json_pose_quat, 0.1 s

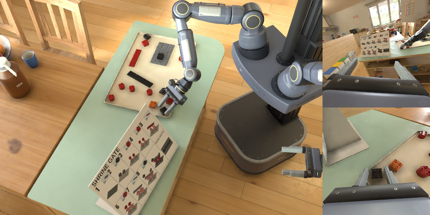R 614 -94 756, 79 10 -61, 11 -99 -1, 46. L 385 479 985, 78 -61 -16, -62 -71 -33, 110. Base. Camera 979 804 2220, -20 -52 -83, -89 46 -7
{"right": {"position": [0.614, -0.094, 0.756], "rotation": [0.029, -0.896, -0.050, -0.441], "gripper": 0.046}, "left": {"position": [0.385, 0.479, 0.985], "rotation": [0.105, 0.667, -0.366, 0.640], "gripper": 0.110}, "base": [0.000, 0.000, 0.000]}

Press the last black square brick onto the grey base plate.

{"right": {"position": [0.614, -0.094, 0.745], "rotation": [0.029, -0.895, -0.049, -0.442]}, "left": {"rotation": [0.104, 0.667, -0.366, 0.640]}}
